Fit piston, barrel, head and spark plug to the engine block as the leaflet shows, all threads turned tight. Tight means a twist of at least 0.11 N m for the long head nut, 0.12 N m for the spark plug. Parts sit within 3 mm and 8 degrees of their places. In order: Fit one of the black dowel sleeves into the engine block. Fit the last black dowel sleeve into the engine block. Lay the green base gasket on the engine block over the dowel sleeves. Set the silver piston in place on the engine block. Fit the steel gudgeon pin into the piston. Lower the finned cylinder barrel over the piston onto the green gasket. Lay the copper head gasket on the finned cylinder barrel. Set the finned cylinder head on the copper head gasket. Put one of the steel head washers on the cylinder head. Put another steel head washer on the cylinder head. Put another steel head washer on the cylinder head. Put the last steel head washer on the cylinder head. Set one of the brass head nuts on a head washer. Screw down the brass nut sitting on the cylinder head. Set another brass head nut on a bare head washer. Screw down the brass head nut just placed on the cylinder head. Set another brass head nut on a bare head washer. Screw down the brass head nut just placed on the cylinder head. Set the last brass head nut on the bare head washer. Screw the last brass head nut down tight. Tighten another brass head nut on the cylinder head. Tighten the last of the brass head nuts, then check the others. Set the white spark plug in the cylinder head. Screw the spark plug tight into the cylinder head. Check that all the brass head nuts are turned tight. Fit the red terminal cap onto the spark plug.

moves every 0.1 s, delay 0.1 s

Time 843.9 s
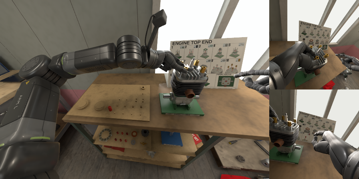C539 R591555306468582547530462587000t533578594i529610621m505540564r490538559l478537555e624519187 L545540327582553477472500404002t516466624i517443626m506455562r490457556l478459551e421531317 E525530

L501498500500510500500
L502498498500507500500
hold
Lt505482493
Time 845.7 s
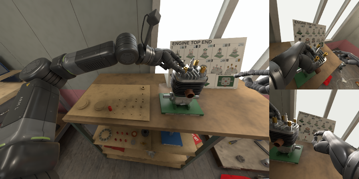C539 R592555306468582547530462587000t533578594i529610621m505540564r490538559l478537555e624519187 L544540328578553466459500409017t515475624i515429625m506457570r490459562l479461557e420533317 E525530

Lm500500502r500500502
Lm500500502r500500502
Lr500500502l501500501
hold
L499500500
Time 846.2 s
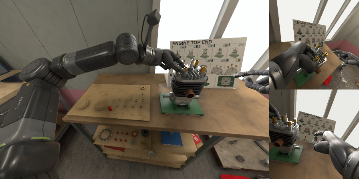C539 R592555306468582547530462587000t533578594i529610621m505540564r490538559l478537555e624519187 L544540328578553466459500409014t515474624i515432626m506457574r490459565l479461559e420533317 E525530

hold
hold
hold
L499498498500495500500i500501500
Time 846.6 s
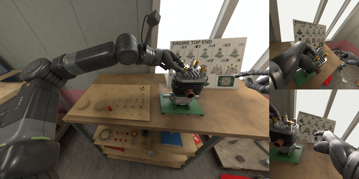C539 R592555306468582547530462587000t533578594i529610621m505540564r490538559l478537555e624519187 L544540328578553466459500409014t515474624i515432626m506457574r490459565l479461559e420533317 E525530

L500498496500491500500e502490498
L501498494500485500500
L502499493500481500500
L502498493500480500500r500501501
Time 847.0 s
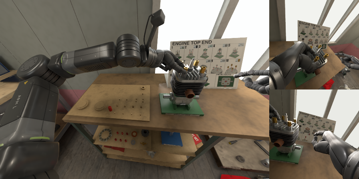C539 R592555306468582547530462587000t533578594i529610621m505540564r490538559l478537555e624519187 L545540327582553481477500403014t515474624i515432626m506457574r490459565l479461559e422529317 E525530

L502498494500481500500
L501499496500485500500
L501501497500490500500
L500501498500495500500
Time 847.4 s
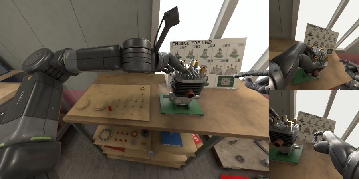C539 R592555306468582547530462587000t533578594i529610621m505540564r490538559l478537555e624519187 L546540326585553498498500400014t515474624i515432626m506457574r490460566l479461559e428525318 E525530

hold
hold
L498498500t500497500i500504500
L497498500t500495500i500506500
Lt500495500i500506500
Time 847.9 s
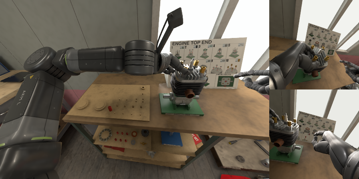C539 R592555306468582547530462587000t533578594i529610621m505540564r490538559l478537555e624519187 L546540326585553500500500400012t515472624i515434626m506457574r490460566l479461559e429525318 E525530

Lt500496500i501506500
Lt500496500i501506500
Lt500496500
Lt500496500i500501499
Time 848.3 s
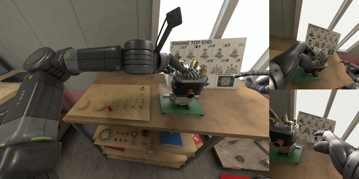C539 R592555306468582547530462587000t533578594i529610621m505540564r490538559l478537555e624519187 L546540326585553500500500400004t515468624i516440626m506457575r490460566l479461559e429525318 E525530

Lt500496499i501507498
Lt501488496i502516495m500500497r500500498l500500498
Lt502480492i504524490r500500497
Lt502479491i504525489m500500497r500500497l500500497
Lm500500497r500500497
Lm500500497r500500497l501499498
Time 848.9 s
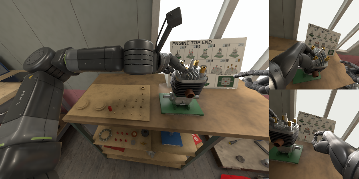C539 R592555306468582547530462587000t533578594i529610621m505540564r490538559l478537555e624519187 L546540326585553500500500400001t515465624i517442626m506457572r490460564l479461557e429525318 E525530

Li502524489m500500497r500500497l501499498
Lm500500497r500500497l500499498
L499498499500502500500
L499499500500506500500t503479492m500500497r500499497l500500498e491502499
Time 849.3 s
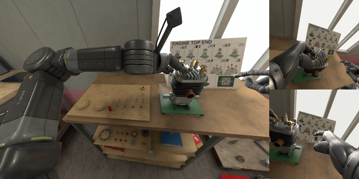C539 R592555306468582547530462587000t533578594i529610621m505540564r490538559l478537555e624519187 L546540326585553500500500400001t515465624i516442626m506457568r491460560l479460554e429525318 E525530

L499499501500511500500
L499499501500515500500m500500497l500499498
L499499501500515500500m500499498r499499499
L499499501500512499500
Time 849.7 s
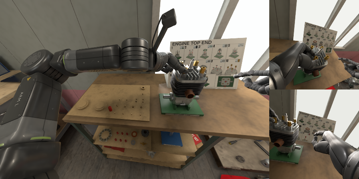C539 R592556306468582547530462587000t533578594i529610621m505540564r490538559l478537555e624519187 L546541327583553487484500401001t516466624i516443626m507456564r491459557l479459552e424528317 E525530

L499498500500508499500
Lt501478491i504522490m500499499r500498499l500500499
L499498498
hold
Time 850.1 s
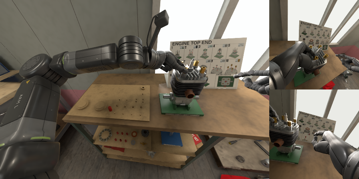C539 R592556306468582547530462587000t533578594i529610621m505540564r490538559l478537555e624519187 L546541327582553479475500403002t517466624i516443625m507455563r490458556l478458551e422530317 E525530

hold
L499498499500505500500
L499498500500509500500
L499498500500510500500
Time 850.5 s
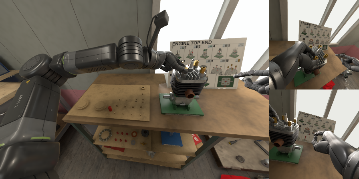C539 R592556306468582547530462587000t533578594i529610621m505540564r490538559l478537555e624519187 L546541327582553478473500404002t517466624i517443626m507455563r490457556l478458551e422530317 E525530

L499498500500508500500
L499498500500505500500
L499498499500503499500
Lt499477491e499499500
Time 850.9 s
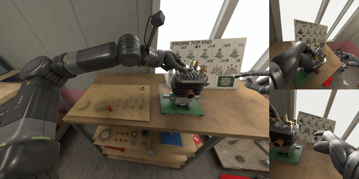C539 R592556306468582547530462587000t533578594i529610621m505540564r490538559l478537555e624519187 L546541327579553469463500407002t517467624i517443625m507455563r490457556l478458551e421531317 E525530

hold
hold
hold
L499498499500503500500
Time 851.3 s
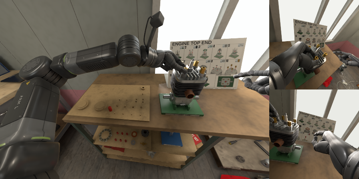C539 R592556306468582547530462587000t533578594i529610621m505540564r490538559l478537555e624519187 L546541327579553468463500407003t517467624i517443625m507455563r490457556l478458551e421531317 E525530

L499498500500506500500
L499498500500509500500
L499498500500510500500
L499498500500509500500
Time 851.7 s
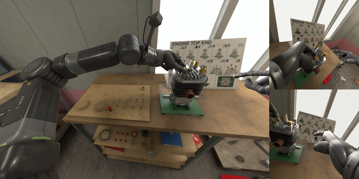C539 R592556306468582547530462587000t533578594i529610621m505540564r490538559l478537555e624519187 L546541327575553461454500411003t517467624i517443625m507455563r490457556l478458551e421533318 E525530

L499498500500507499500
hold
hold
hold
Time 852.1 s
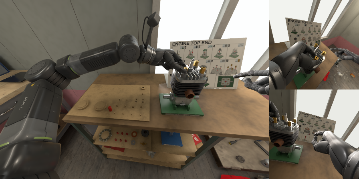C539 R592556306468582547530462587000t533578594i529610621m505540564r490538559l478537555e624519187 L546541327573553456449500414003t517467624i517443625m507455563r490457556l478458551e421534318 E525530

L499498499500503500500
L499498500500506501500
L499498500500509500500
L499498500500510500500
L499498500500509499500
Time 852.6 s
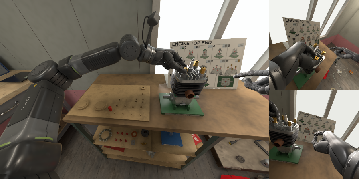C539 R592556306468582547530462587000t533578594i529610621m505540564r490538559l478537555e624519187 L546541327570553452443500418003t517467624i517443625m507455563r490457556l478458551e422536319 E525530

L499498500500507500500
L499498499
L499498499500502500500
hold
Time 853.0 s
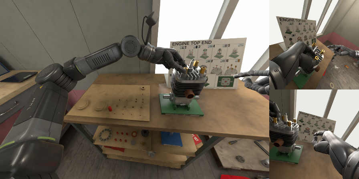C539 R592556306468582547530462587000t533578594i529610621m505540564r490538559l478537555e624519187 L546541327565553446436500423003t517467625i517444625m507455563r490457556l478458551e424539320 E525530

hold
Lt498482494i502516494
Lt499494498i500506498
Lt500501500i500499500
Li501499500
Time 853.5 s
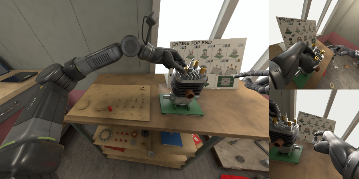C539 R592556306468582547530462587000t533578594i529610621m505540564r490538559l478537555e624519187 L546541328565553445436500423005t517469625i516442626m507455563r490457556l478458551e425539320 E525530

Lt501501500i501499500
Lt500502500i500499500
Lt500505500i499494500m500500502r500501501l500501501
Lt499505499i499491499r500501502
Lt499503500m500501507r500502506l500501504
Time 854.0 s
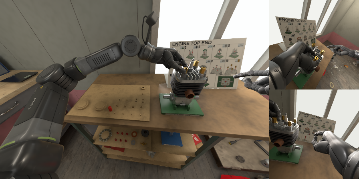C539 R592556306468582547530462587000t533578594i529610621m505540564r490538559l478537555e624519187 L546541328565553445435500424010t517472625i516439626m507455563r490457556l478459551e425539320 E525530

Lt499500500i499497500m500503506r500501504
Lm500501508l501501506
Lt499499500m500501504r500502503l501500503
Lr500502503l500500503
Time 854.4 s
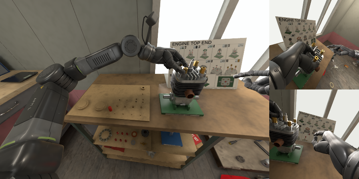C539 R592556306468582547530462587000t533578594i529610621m505540564r490538559l478537555e624519187 L546541328565553445435500424014t516474625i515432625m507457571r490459561l478460556e425539320 E525530

Lm499499502r500501503l500500502
L499498499
L498493500m500499501r500499501
L497486500r500499501l501501501e500493499
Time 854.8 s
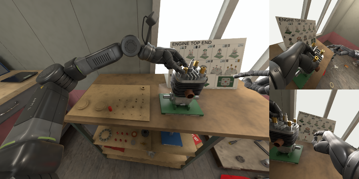C539 R592556306468582547530462587000t533578594i529610621m505540564r490538559l478537555e624519187 L546541328565553445435500424014t515474625i515432626m506456574r490461565l478460559e425539320 E525530

L497478501r500499501e501487498
L497475502500499500500e502487498
L498478506500494500500
L499487510500488500500
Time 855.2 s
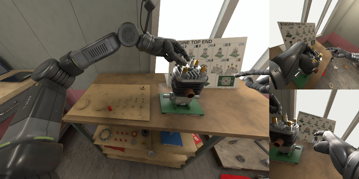C539 R591555306468582547530462587000t533578594i529610621m505540564r490538559l478537555e624519187 L545531329566553447438500422014t515474625i515432626m506456574r490460566l479461560e425534319 E525530

L501498515500482500500
L502505517500478500500
L502509517500478500500
L502508516501480500500
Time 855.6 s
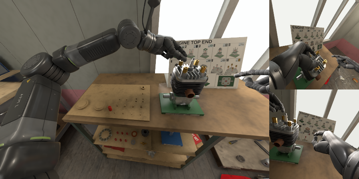C539 R591555306468582547530462587000t533578594i529610621m505540564r490538559l478537555e624519187 L546532335577553464457500410014t515474625i515432626m506456574r490460566l479461560e424529317 E525530

L502506512500484500500
L501503509500488500500
L500501504
hold
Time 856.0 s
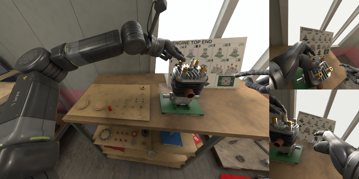C539 R591555306468582547530462587000t533578594i529610621m505540564r490538559l478537555e624519187 L548534341582553480477500403014t515474625i515432626m506456574r490460566l479461560e425525316 E525530

hold
L499505500
L500511500e499503501
L500514500e498504501
L499511499e498504501
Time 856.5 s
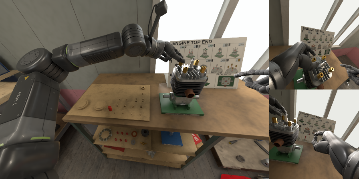C539 R592555306468582547530462587000t533578594i529610621m505540564r490538559l478537555e624519187 L548538341582553480477500403014t515474625i515432626m506456574r490460566l479461560e425526317 E525530

L499508499500501500500e499504501
hold
hold
L499497499
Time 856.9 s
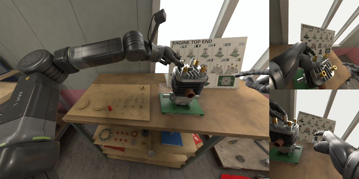C539 R591555305468582547530462587000t533578594i529610621m505540564r490538559l478537555e624519187 L548540341582553480476500403014t515474625i515432626m506456574r490460566l479461560e425526317 E525530

hold
Lt500495500i500505500
L498498500
Lt500495500i500506500
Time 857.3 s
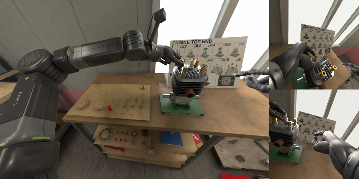C539 R591555305468582547530462587000t533578594i529610621m505540564r490538559l478537555e624519187 L548540341582553480476500403010t515471625i515435626m507456574r490460566l479461560e424526317 E525530

L498498500t500495500i501506500
L498499500t500495500i501506500
Lt500495500i500501500
Lt500498499i500503499
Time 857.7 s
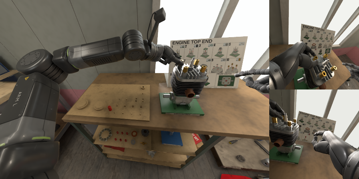C539 R591555305468582547530462587000t533578594i529610621m505540564r490538559l478537555e624519187 L547540341582553480476500403003t515466625i516440626m506456574r490460566l479461560e424526317 E525530

Lt501490496i502512496m500500499r500500499l500500499
Lt501483493i503520492m500500497r500500497l500500497
L499499499t502478491i504524490l501500497
Lm500500497r500500497
Lm500500497r500500497l501499497
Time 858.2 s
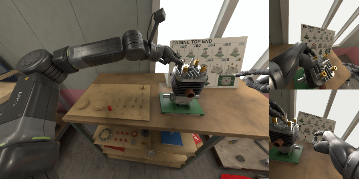C539 R591555305468582547530462587000t533578594i529610621m505540564r490538559l478537555e624519187 L547540341582553480476500403001t516464624i519442626m507456571r490460563l479461557e424526317 E525530

Lm500500497
Lm500500497r500500497l500500498
Lm500500497r500500497l500500498
hold
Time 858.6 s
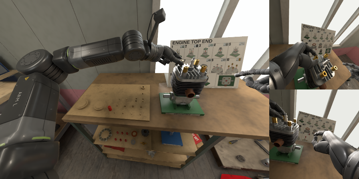C539 R591555305468582547530462587000t533578594i529610621m505540564r490538559l478537555e624519187 L547540341582553480476500403001t517464624i520442626m507456567r491460560l479461554e424526316 E525530

Lt502478492m500500497r499499498l500499498
L500497498
L500496498
Lm500499498r500499499l500499499
hold
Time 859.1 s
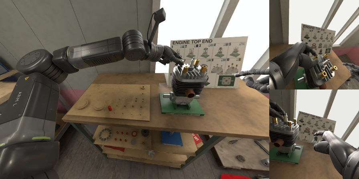C539 R591555305468582547530462587000t533578594i529610621m505540564r490538559l478537555e624519187 L547540341582553480476500403001t516464624i520441626m507456564r490459557l479460552e424526316 E525530

hold
L500498499500505499500t504478491r500498499
L500498500500510500500
L500498501500515500500
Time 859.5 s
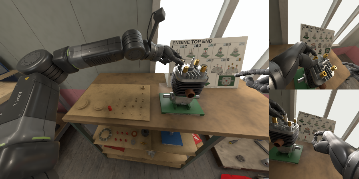C539 R591555305468582547530462587000t533578594i529610621m505540564r490538559l478537555e624519186 L547540341581553475470499404001t516464624i520441626m507455563r490457556l478459551e424527317 E525530

L501498501501517500500
L500498501501515499500
L499498500500512499500t505478491
Le502505502
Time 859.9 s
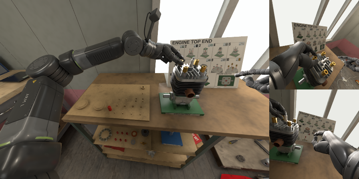C539 R591555305468582547530462587000t533578594i529610621m505540564r490538559l478537555e624519187 L548539341575553461453500412000t515463624i521442626m507455563r490457556l478459551e425531318 E525530

hold
L497498501501500500500
Lt506480492i499522490
hold
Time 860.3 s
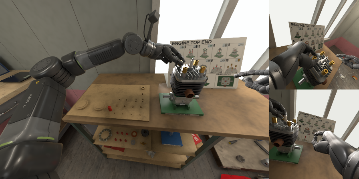C539 R591555306468582547530462587000t533578594i529610621m505540564r490538559l478537555e624519187 L548540341573553457449500414000t516462624i520444625m507455563r490457556l478459551e426533319 E525530

hold
L497499500t503490497i500511496
L498498499t499500500i502500500
Lt498502500i502498500
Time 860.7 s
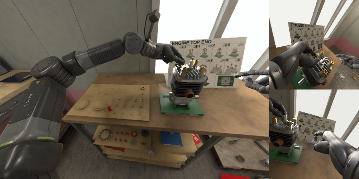C539 R591555306468582547530462587000t533578594i529610621m505540564r490538559l478537555e624519187 L549539341573553457449500414000t519462624i518445625m507455563r490457556l478459551e426533319 E525530

L497499500t498503500i501497500
Lt499503500i500497500
Lt499503500i500498500
Lt499508500i499491500m500501504r500502504l500501502
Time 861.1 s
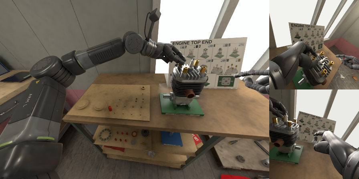C539 R591555306468582547530462587000t533578594i529610621m505540564r490538559l478537555e624519187 L549539341574553458450500414002t517465624i520441625m507455563r490457556l478459551e427532319 E525530

Li497492500m500501506l501502505
Lt499506500m500500506r500502507
Li497498500m500500506l500501502
Li498500500m500500505r500500503l500500502
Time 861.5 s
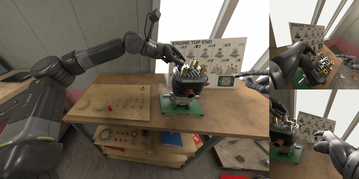C539 R592555306468582547530462587000t533578594i529610621m505540564r490538559l478537555e624519187 L549539341573553458450500413014t516473624i517433625m507456569r490459562l479461556e427532319 E525530

Lm500501504r500500502
Li499500500m500500502r500500502l501501502
Ll500500502
Lr500500501l500500502
L499500500r500500501
hold
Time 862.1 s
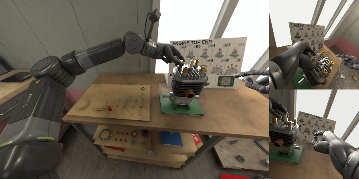C539 R591555306468582547530462587000t533578594i529610621m505540564r490538559l478537555e624519187 L549539341573553458450500413014t515474624i515432625m507456574r490459565l478461559e427532319 E525530

hold
Lt500500501m500500501
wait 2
L498499498500496500500i500501500
L497499498500491500500
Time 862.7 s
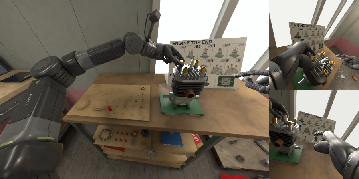C539 R591555306468582547530462587000t533578594i529610621m505540564r490538559l478537555e624519187 L549540341573553458450500413014t515474625i515432625m507456574r490460566l478461559e427532319 E525530

L496500498500485500500
L496500497500481500500
L497501496500480500500
L497500497500481500500
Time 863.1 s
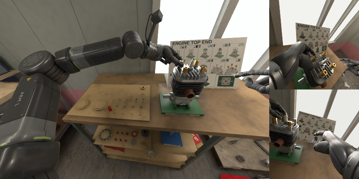C539 R591555306468582547530462587000t533578594i529610621m505540564r490538559l478537555e624519187 L548540341581553474470500405014t515474625i515433625m507456574r490460566l478461559e424524316 E525530

L498500499500485500500
L498499499500489499500
hold
L499499499500498500500
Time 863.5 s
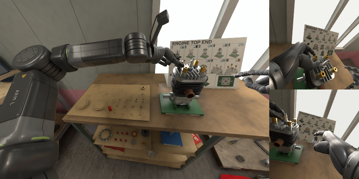C539 R592555306468582547530462587000t533578594i529610621m505540564r490538559l478537555e624519187 L548541341584553489487500401014t515474625i515433625m507456574r490460566l478461559e425523316 E525530

hold
hold
hold
L498499500t500494500i500504500
L497499500
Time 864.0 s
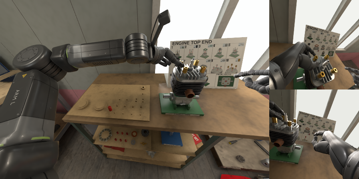C539 R592555306468582547530462587000t533578594i529610621m505540564r490538559l478537555e624519187 L548541341584553491489500401014t515474625i515433625m507456574r490460566l478461559e426523316 E525530

Lt500494500i500505500
Lt499494500i500505500
Lt499495500i500505500
Lt500494500i501505500
